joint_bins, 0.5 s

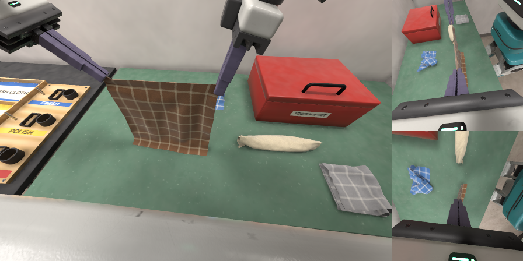R joints 133 21 -113 94 135 -73 -27, 423 -22 1057, 0 21 -98, -100 1 0, 2. L joints 131 70 -118 92 143 -86 111, 427 273 1073, -2 -67 -74, -100 2 1, 2. Torso joints 309. Base. Head 6 54. Camera 142 7 1268, 58 6 -81, 10 -99 0

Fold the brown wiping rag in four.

115 121 120 111 123 133 115 1 108 113 128 108 130 137 111 0 127 128 128 128 128 128
